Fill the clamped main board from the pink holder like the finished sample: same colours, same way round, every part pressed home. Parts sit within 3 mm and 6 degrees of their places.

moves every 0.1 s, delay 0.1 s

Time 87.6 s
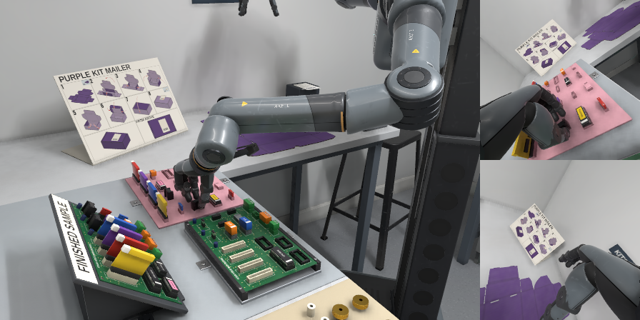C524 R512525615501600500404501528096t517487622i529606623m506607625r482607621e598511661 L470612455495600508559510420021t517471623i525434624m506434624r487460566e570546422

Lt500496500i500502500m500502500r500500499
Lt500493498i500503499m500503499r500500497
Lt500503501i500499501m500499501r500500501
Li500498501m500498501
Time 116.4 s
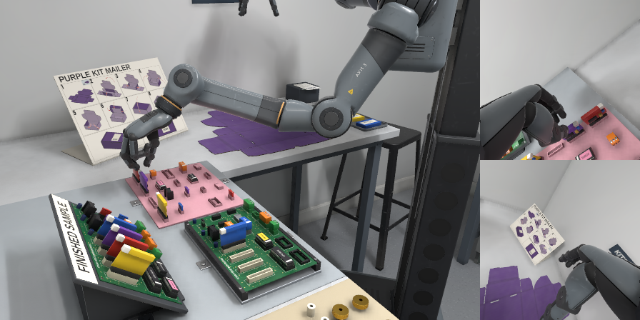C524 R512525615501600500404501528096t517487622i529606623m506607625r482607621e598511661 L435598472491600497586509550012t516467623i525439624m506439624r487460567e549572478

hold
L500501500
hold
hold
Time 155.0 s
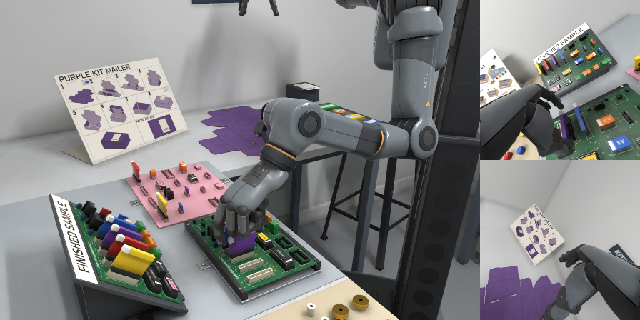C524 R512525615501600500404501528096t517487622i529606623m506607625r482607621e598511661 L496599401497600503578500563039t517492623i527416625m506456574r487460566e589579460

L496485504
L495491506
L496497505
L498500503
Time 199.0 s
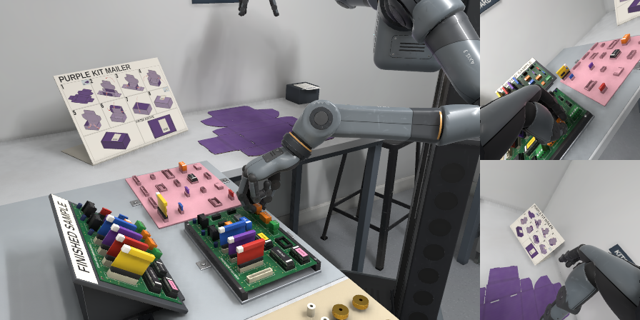C524 R512525615501600500404501528096t517487622i529606623m506607625r482607621e598511661 L504606438491600499597509521005t516463623i524444624m506439624r486457556e622559441

L500502500
L500502500t500491498
L500503500
L500503500
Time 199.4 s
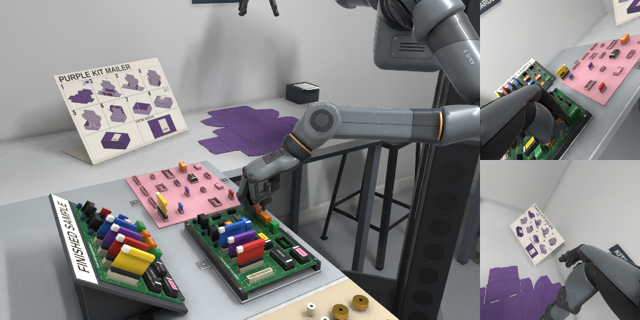C524 R512525615501600500404501528096t517487622i529606623m506607625r482607621e598511661 L504607438490600499597510520005t516463623i524444624m506440624r486457556e623559442

L501504500
hold
L500505499
hold
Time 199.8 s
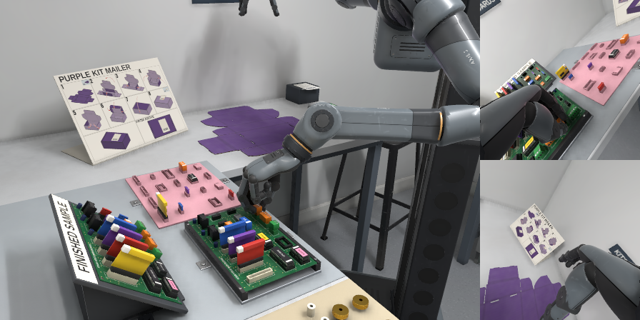C524 R512525615501600500404501528096t517487622i529606623m506607625r482607621e598511661 L504607438490599499597510520005t516463623i524444624m506440624r486457556e623560442

L500505499
hold
hold
L500503499
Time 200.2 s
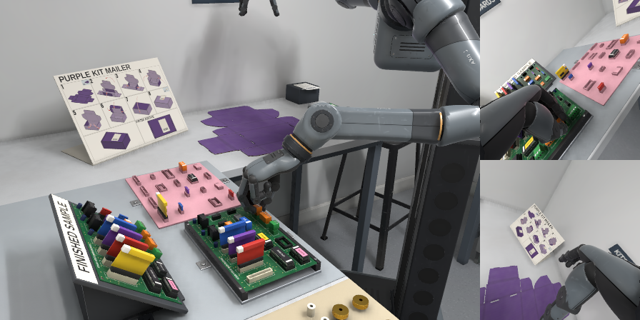C524 R512525615501600500404501528096t517487622i529606623m506607625r482607621e598511661 L504607438490599498597510520005t516463623i524444623m506440624r486457556e623560442

L500501499t501490496
L500500499
L500499500
L500498501
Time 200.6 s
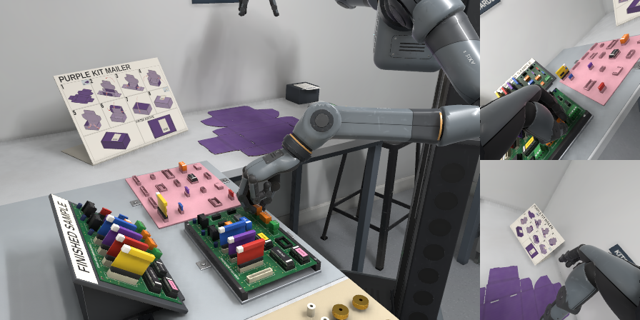C524 R512525615501600500404501528096t517487622i529606623m506607625r482607621e598511661 L504607438490600499597510520004t517463623i524444624m506440624r486457556e623559442

hold
L499499501
hold
hold
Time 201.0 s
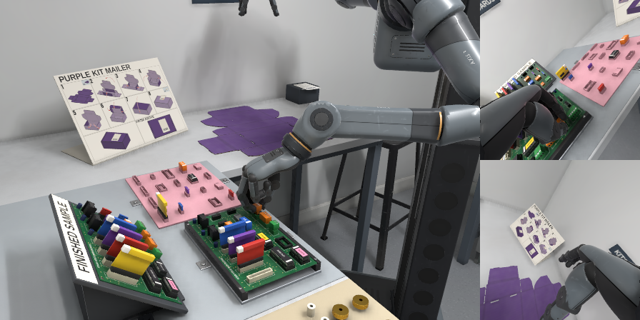C524 R512525615501600500404501528096t517487622i529606623m506607625r482607621e598511661 L504606438490600499597510521004t517463623i524444624m506440624r486457556e622560442

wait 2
L500500501
Lt499491497i501500500m500509496
L500501501
L500502500
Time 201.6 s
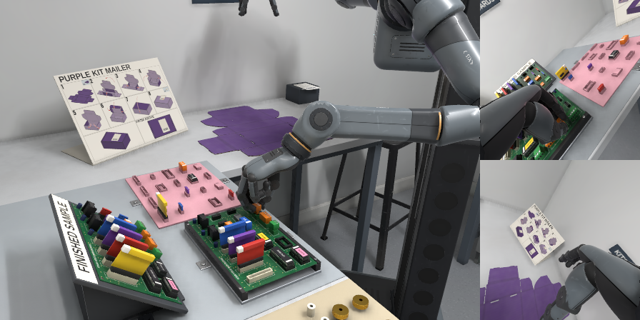C524 R512525615501600500404501528096t517487622i529606623m506607625r482607621e598511661 L504606439490600499597510521005t517463623i524444624m506440624r486457556e622560442

L500502500
L500503501t499495499i500498501m500507497
L500503501
L500503501t499494498
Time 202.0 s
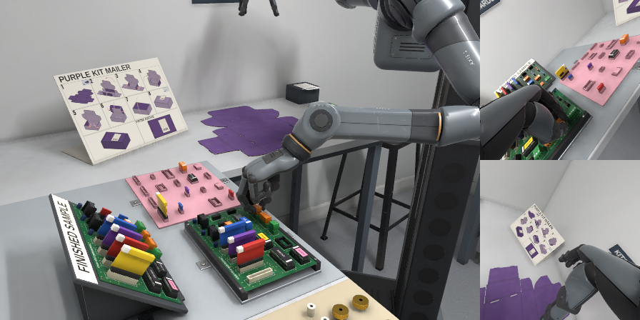C524 R512525615501600500404501528096t517487622i529606623m506607625r482607621e598511661 L504607439490600499597510521005t517464623i524443624m506440624r486457556e622560442

Lt499492497i500499500
L499504501t499490497m500508497
Li500500499m500508496
Li500499500
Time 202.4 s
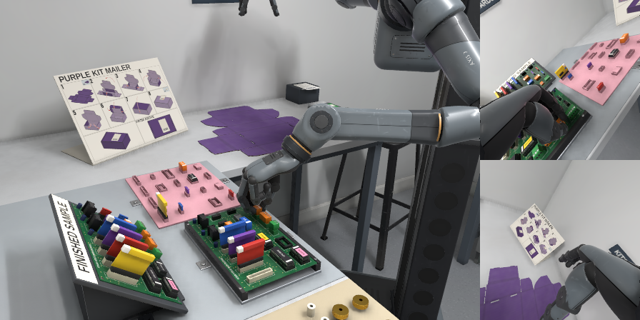C524 R512525615501600500404501528096t517487622i529606623m506607625r482607621e598511661 L504608438490600499597510521005t516463623i524444623m506440624r486457556e622560442

hold
Lt500490496
hold
hold
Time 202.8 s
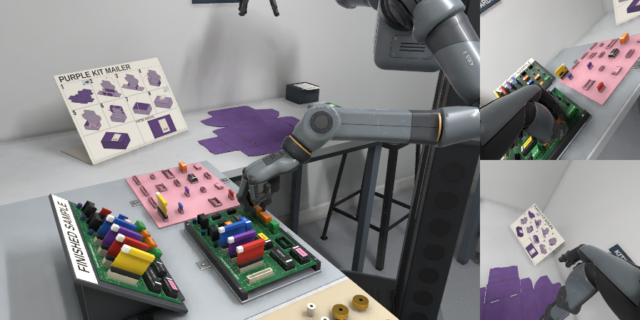C524 R512525615501600500404501528096t517487622i529606623m506607625r482607621e598511661 L504608438490600499597510521005t516463623i524444623m506440624r486457556e622560442

Lt500495498m500504498
Lt500500501i500499500m500501500
Lt500501500m500499500
L500502501t500501500i500498500m500498500
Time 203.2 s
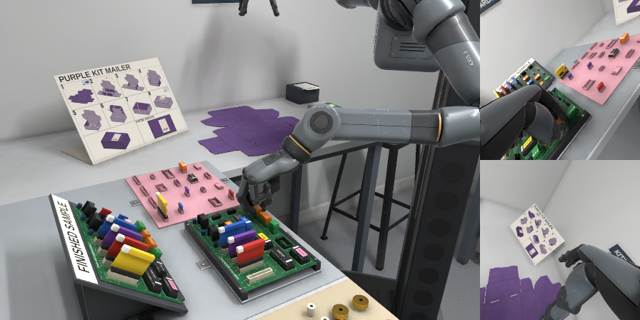C524 R512525615501600500404501528096t517487622i529606623m506607625r482607621e598511661 L504608438490600499597510521006t516465623i524444623m506439624r486457556e622560442

Lt500502500i500496501m500498500
Lt500502500m500498500
Lt500502500i500495501m500498500
Li500495501m500499500
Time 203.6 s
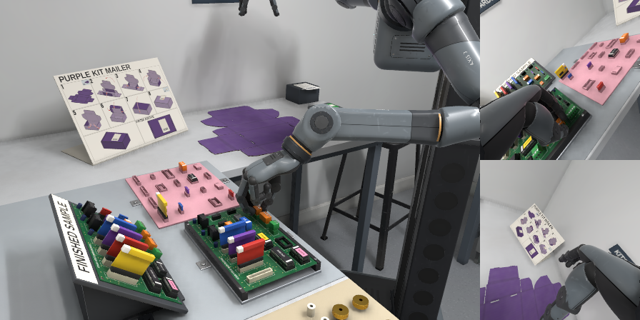C524 R512525615501600500404501528096t517487622i529606623m506607625r482607621e598511661 L504608438490600499597510521010t516466623i524443623m506437624r486457556e622560443

L499497501i501494501m500501500
L499487501m500502500
L489478502500499500500i501494501e489498489
L474474503500496499500t500502500i500498501r500501502
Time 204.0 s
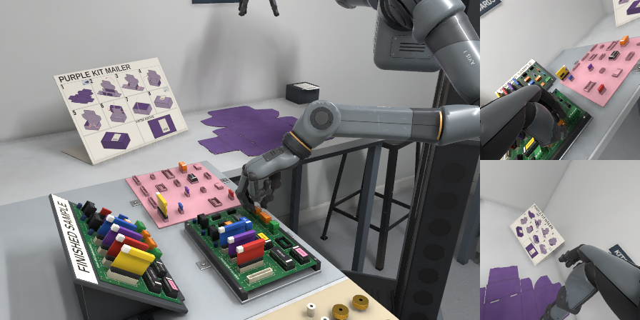C524 R512525615501600500404501528096t517487622i529606623m506607625r482607621e598511661 L504605439490600499597510521013t516467623i525438623m506437624r486457556e623560442

L457478504500493500500m500499500r500501505
L444486506500491500500t500502500r500503507
L437493507500490500500r500502507
L435496508500489500500r500501505
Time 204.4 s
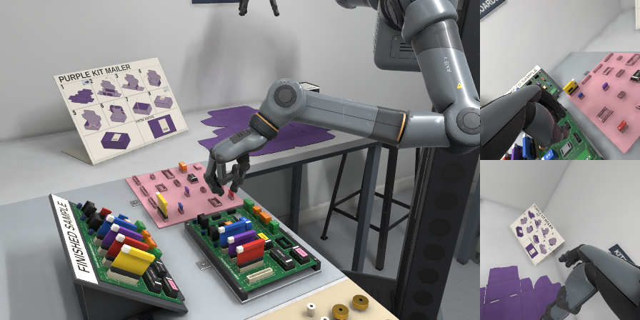C524 R512525615501600500404501528096t517487622i529606623m506607625r482607621e598511661 L484597441491600498595509531016t516469623i525437624m506437624r487459562e604565439

L437499509500489501500i500499500r500500503e433508512
L442501508500491501500
L453503506500493501500r500500501
L469504504500495501500
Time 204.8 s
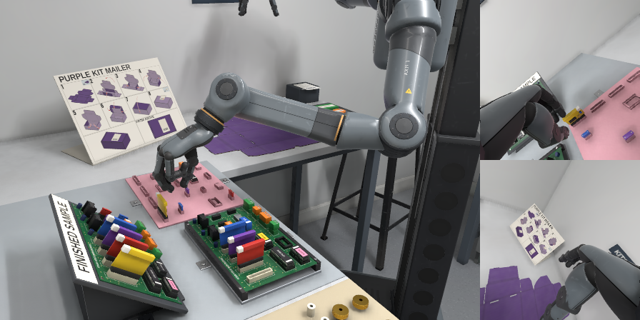C524 R512525615501600500404501528096t517487622i529606623m506607625r482607621e598511661 L461596443491600498589509544016t516469623i525437624m506437624r487460566e575569443

L483505502500497501500
L494505501
L499504500
L501503500
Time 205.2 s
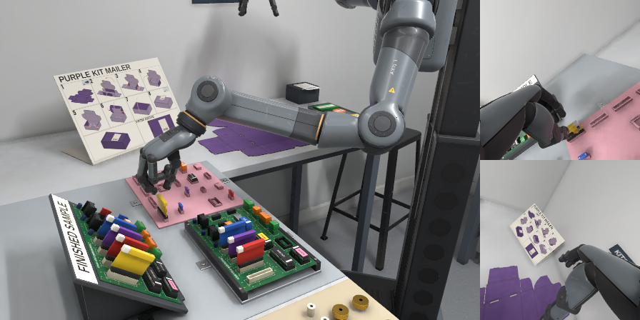C524 R512525615501600500404501528096t517487622i529606623m506607625r482607621e598511661 L452598444491600498587509549016t516469623i525436624m506437624r487460567e566569447

L501502500500499500500
L500501500
hold
L500500500
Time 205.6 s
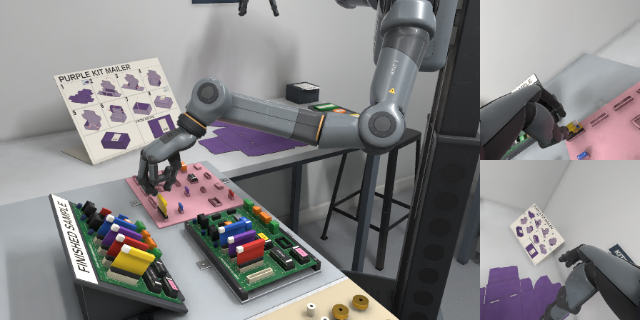C524 R512525615501600500404501528096t517487622i529606623m506607625r482607621e598511661 L452599444491600498586509550016t516469623i525436624m506437624r487460567e566569447

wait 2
L501507501499501501500t501500500i500499500m500499500
L501514501t501496500i500501500m500501500r500500499
L501514501499500501500t500499500r500500501
L501509500t500499500i500500501m500501500r500500501
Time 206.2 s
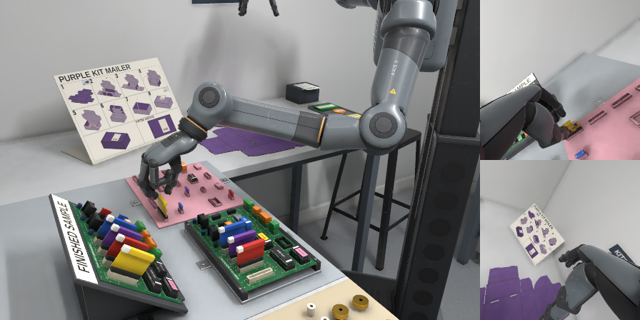C524 R512525615501600500404501528096t517487622i529606623m506607625r482607621e598511661 L452602444490599497587511549016t517469623i525436624m506436624r487460566e567570447

L501505500t500494498i500503499m500503499r500500499
L500502500t500501500i500499500m500499500r500500499
L500501500t500496499i500502499m500502499
Lt501494498i500503499m500503499r500500497
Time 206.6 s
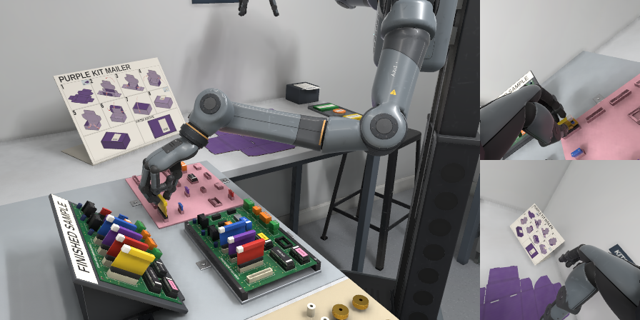C524 R512525615501600500404501528096t517487622i529606623m506607625r482607621e598511661 L452604444489599496587511549010t517465622i525438624m506439624r487460566e568571448

Lt501490497i500505499m500505499
Lr500500497
Lm500503499r500500497
Li500503499m500504498
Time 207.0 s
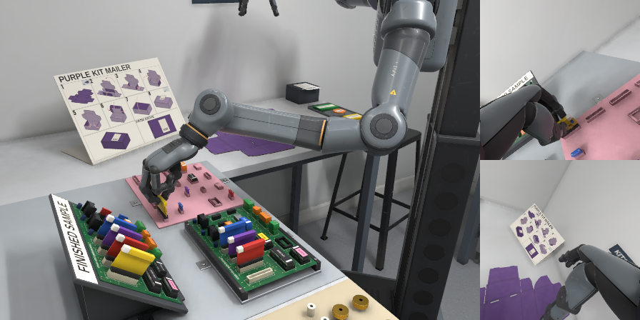C524 R512525615501600500404501528096t517487622i529606623m506607625r482607621e598511661 L452604444489599496587511549005t517461621i525440624m506440623r487460563e568571448

Lr500500497
Lm500503499r500500497
L500498500t501493498i500503499m500503499
L500491500r500499498
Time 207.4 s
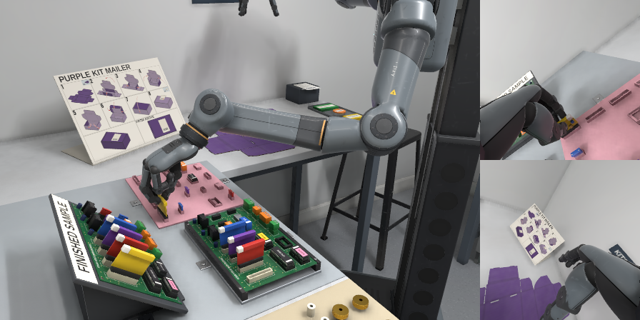C524 R512525615501600500404501528096t517487622i529606623m506607625r482607621e598511661 L452604444489599496587511549004t517461621i525440623m506441623r487460560e568571448

L502482498500498500500
L508470491500493500500r500499499
L515463483500486500500i500504499m500504499r500499499e501497494
L525463471500477499500r500499499
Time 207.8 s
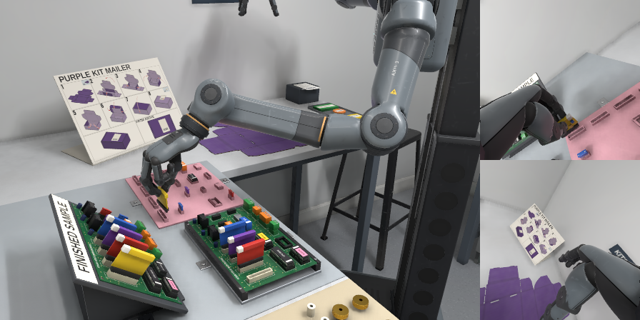C524 R512525615501600500404501528096t517487622i529606623m506607625r482607621e598511661 L453597442489599496584511553004t517461622i525440623m506441623r487459558e568570447

L533469462501470499500r500499499
L539477456501466499500
L541484454500464499500
L542489453500462499500
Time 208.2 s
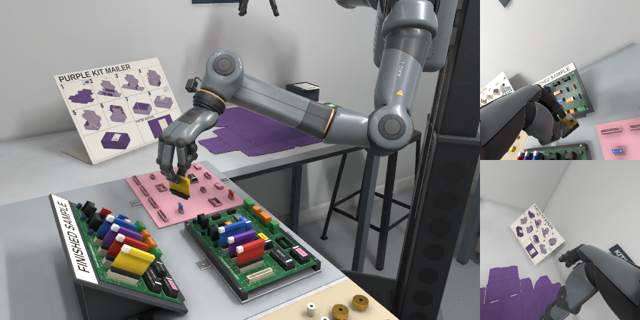C524 R512525615501600500404501528096t517487622i529606623m506607625r482607621e598511661 L467584428491599494557510581004t517461622i525440624m506441624r486458557e570570447

L541494453501462499500e500500500
L541499453501462499500
L542502452500462499500
L542508452500462499500
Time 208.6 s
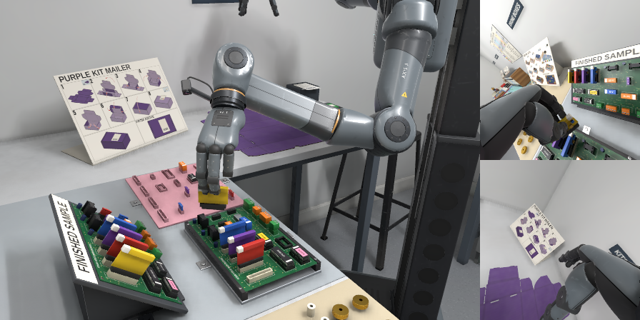C524 R512525615501600500404501528096t517487622i529606623m506607625r482607621e598511661 L484581408495600493506508599004t517461622i525440624m506441624r486458557e571571447

L540514455500464499500
L530526466500473499500
L519535479499483500500e504502502
L509532490499492500500
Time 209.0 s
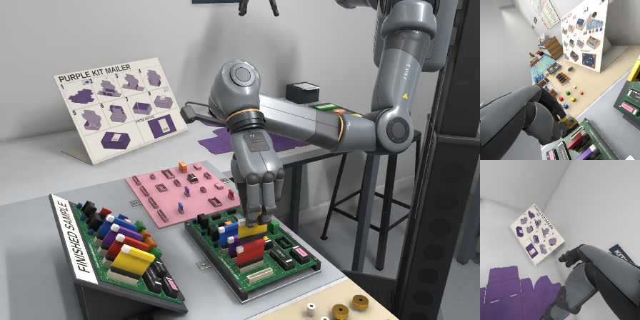C524 R512525615501600500404501528096t517487622i529606623m506607625r482607621e598511661 L501587390499600493459506591004t517461622i525440624m506441624r486457557e570571448

L503522497
L500513499
L500507500
L500504500
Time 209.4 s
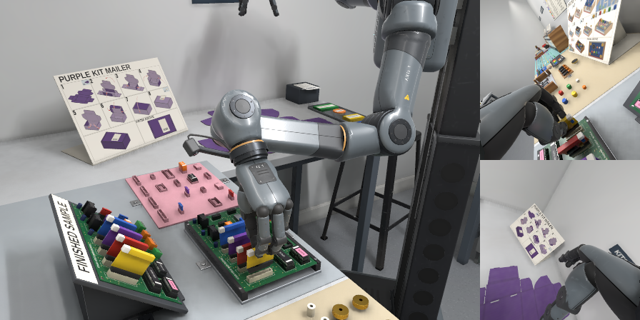C524 R512525615501600500404501528096t517487622i529606623m506607625r482607621e598511661 L503597387500600492452507588004t517461622i525440624m506441624r486457557e572572449

L500502500
L500501500
hold
hold
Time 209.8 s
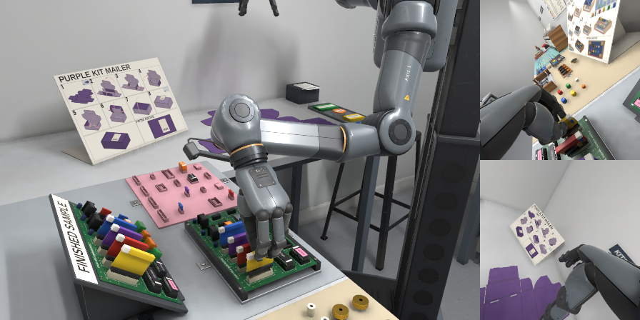C524 R512525615501600500404501528096t517487622i529606623m506607625r482607621e598511661 L503598387500600492452507588004t517461622i525440624m506441624r486458557e572572449

L499500502498502498500
L499501503497503496500
L500502501498502497500
L500502500
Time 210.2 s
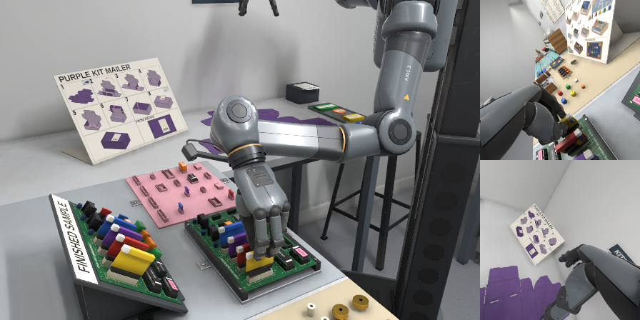C524 R512525615501600500404501528096t517487622i529606623m506607625r482607621e598511661 L502599388502599490455510588004t517461622i525440624m506441624r486457557e572572449

L500502500
L500503500
L500504500
L500504500
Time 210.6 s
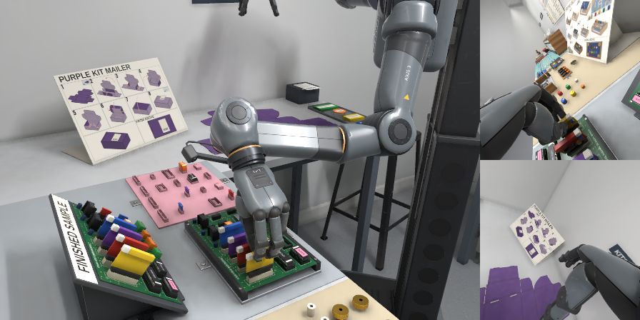C524 R512525615501600500404501528096t517487622i529606623m506607625r482607621e598511661 L502599388503599489455511589004t517461622i525440624m506441624r486458557e572572449

L500505500
L500505500
L500505500
hold
Lt500494498m500504498
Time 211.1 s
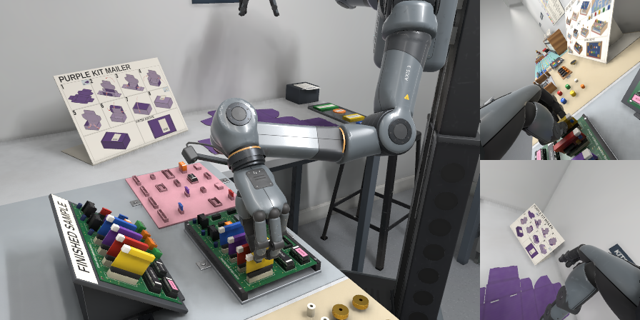C524 R512525615501600500404501528096t517487622i529606623m506607625r482607621e598511661 L502600388503599489455511589004t517461622i525440624m506441623r486457557e572572450

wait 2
L500506500t501487496i499508498m500507497
L501509500t502480492i499511496m500511495
L501510500t502480491i499511496
L500511500t502480491i499512496m500512495
L500512500
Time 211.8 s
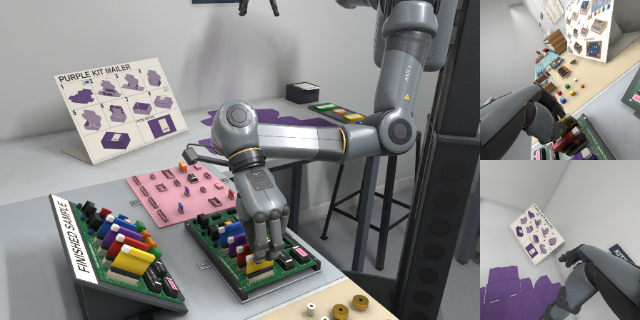C524 R512525615501600500404501528096t517487622i529606623m506607625r482607621e598511661 L502601388503599489455511589002t517460621i525441624m506442623r486458557e572573450

L501513500
L501513500
L501512500t503480491m500511496
L501509499
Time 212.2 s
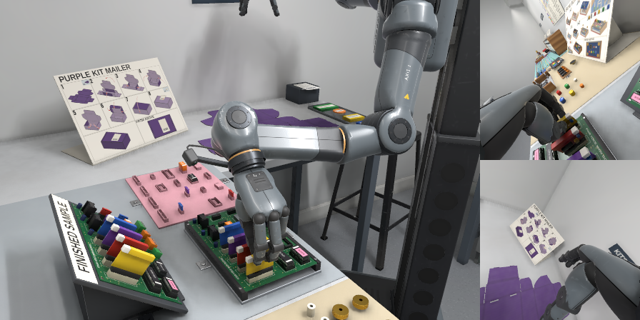C524 R512525615501600500404501528096t517487622i529606623m506607625r482607621e598511661 L502601388502599488455512588002t517459621i525441624m506442623r486458557e572573450

L501506499
L501503499
L501502500
L501502500
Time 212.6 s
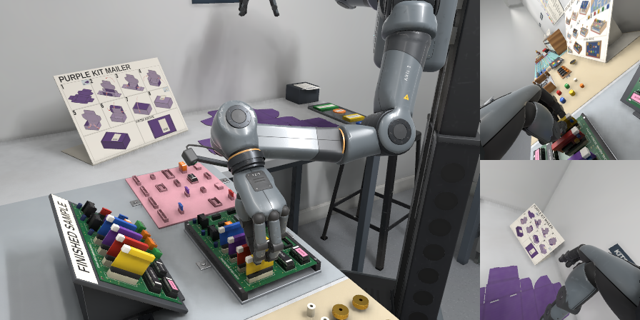C524 R512526615501600500404501528096t517487622i529606623m506607625r482607621e598511661 L502601388503599489455511589002t517460621i525441624m506442623r486458557e572573450

L501502500
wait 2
Lt501489496i500506498m500505498
Lt501500500i500501500m500501500
L501496500t500501500i500499500m500499500
L501486500
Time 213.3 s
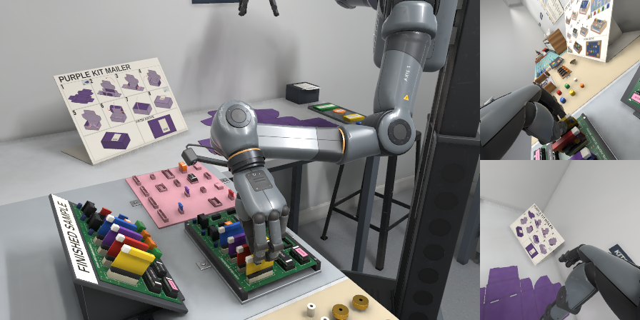C524 R512525615501600500404501528096t517487622i529606623m506607625r482607621e598511661 L502601388503599489455511589003t517461622i525440624m506441624r486458557e572573450

L498481505500507500500
L495484514500520500500t499500500i500501500r500500501e519501494
L493491522500530500500t500503501r500501505e532502494
L491495526500536500500t500504501r500503506e537502494
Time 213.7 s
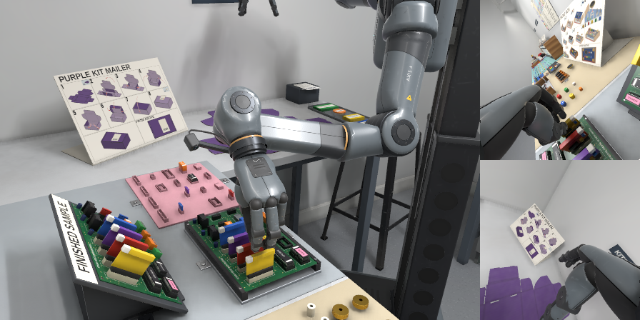C524 R511525615501600500404501528096t517487622i529606623m506607625r482607621e598511661 L501595390502599489467511594005t517461622i525440624m506441624r486457557e575573449

L490498528500538500500i500499501m500499501r500502507e538499494
L490500528500539500500t500503501r500501505
L489500528500539500500i500499500r500500504
L490500528500539500500
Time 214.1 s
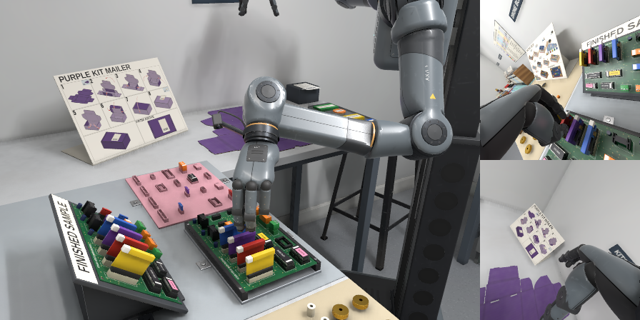C524 R512525615501600500404501528096t517487622i529606623m506607625r482607621e598511661 L497593402496599488522513597009t517465623i525440625m506440624r487460564e591572446

L490499528500539500500e529486485
L490500527501539500500
L490501526501539500500
L489501526500539500500
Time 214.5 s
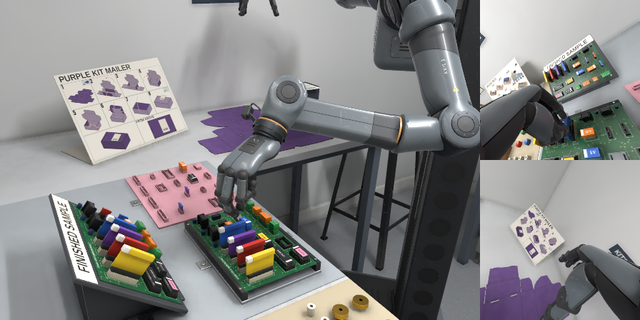C524 R512525615501600500404501528096t517487622i529606623m506607625r482607621e598511661 L493593413492599490566513574010t517467623i525439624m506440625r487460566e603567440

L489500527500539500500
L489500527501539500500
L489501527501539500500
L488501526501539499500
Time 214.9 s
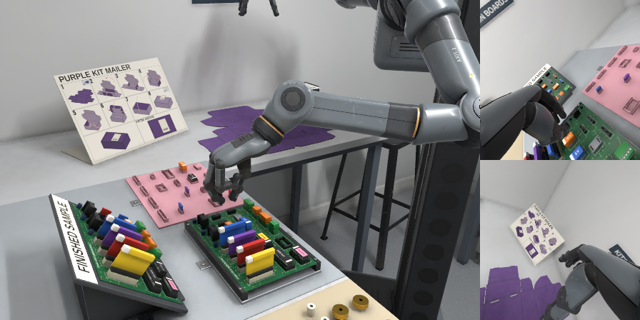C524 R512525615501600500404501528096t517487622i529606623m506607625r482607621e598511661 L487594427489599496597512519010t517467623i525439624m506440625r487460566e607557431

L488501526500539499500
L488501527500540500500
L488501527501539499500
L487501528501539499500e458484490
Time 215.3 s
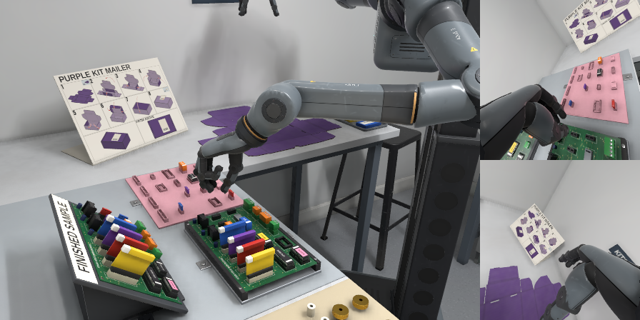C524 R512525615501600500404501528096t517487622i529606623m506607625r482607621e598511661 L483595440489599501592510462010t517467623i525439624m506440625r487460566e598542418

L487501528501539499500e456499500
L487502529501540499500e453505506
L487501529501540499500
L487502529500539500500
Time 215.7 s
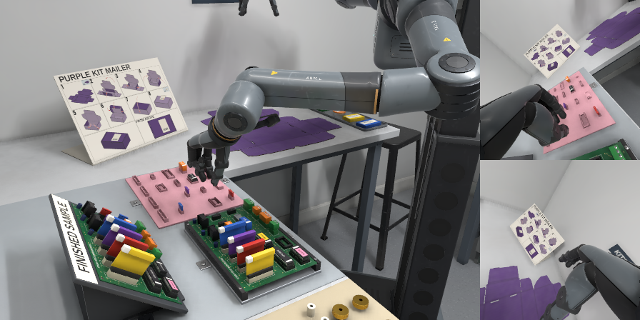C524 R512525615501600500404501528096t517487622i529606623m506607625r482607621e598511661 L478596452493600507556509418010t517467623i525439624m506440625r487460566e580539417

L487502530500539500500
L488503530500539499500
L488504530500540499500
L489505530500539499500
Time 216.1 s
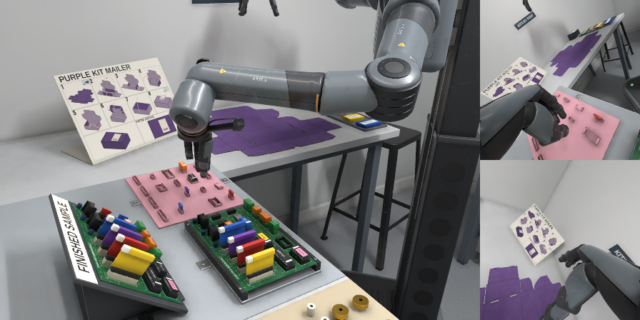C524 R512525615501600500404501528096t517487622i529606623m506607625r482607621e598511661 L473597464499600509502509400010t517467623i525439624m506440625r487460566e557543425

L489505531500539500500
L488506531500539500500
L489508529499538500500
L489510528499537500500
